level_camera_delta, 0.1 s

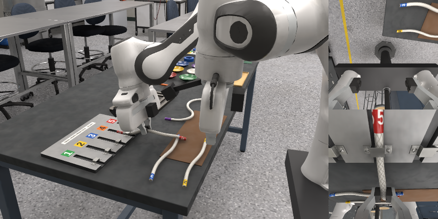R -58 467 862, 23 97 -11, 42 0 91, 8. L 102 291 550, 0 100 0, 25 0 97, 80. Camera 511, 0 42 91, 100 0 0

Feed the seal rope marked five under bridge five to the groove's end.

R518474492493500484492 L500500500
